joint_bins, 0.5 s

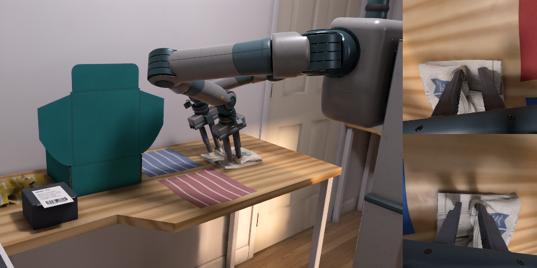R joints 79 -14 -111 44 -89 91 67, 633 59 44, -13 -34 -93, -12 -93 36, 32. L joints 80 37 -112 117 -113 48 -100, 495 74 46, 5 -36 -93, 12 93 -35, 32. Torso joints 806. Base. Camera -497 1156 547, 71 -65 -27, -66 -75 6

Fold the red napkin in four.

131 125 137 128 131 119 128 56 142 135 120 135 134 142 125 56 128 128 128 128
